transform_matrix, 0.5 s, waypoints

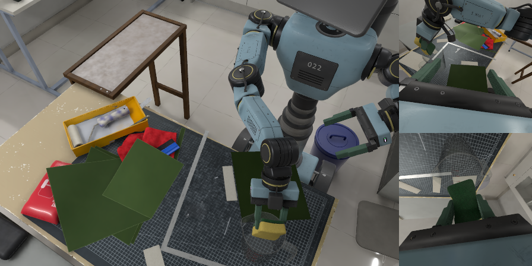R 655 83 970, 46 24 -85, -42 91 2, 50. L 388 140 1079, 48 -73 -49, -86 -49 -11, 110. Camera 1006 83 1762, -52 -31 -80, -51 86 0
right matrix: -0.780 -0.422 0.462 0.655 -0.351 0.906 0.236 0.083 -0.518 0.021 -0.855 0.970; gripper: 0.050
left matrix: 0.156 -0.862 0.482 0.388 -0.474 -0.494 -0.729 0.140 0.867 -0.115 -0.485 1.079; gripper: 0.110

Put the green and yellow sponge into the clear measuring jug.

right matrix: -0.780 -0.421 0.462 0.661 -0.350 0.907 0.236 0.083 -0.518 0.023 -0.855 0.923; gripper: 0.049
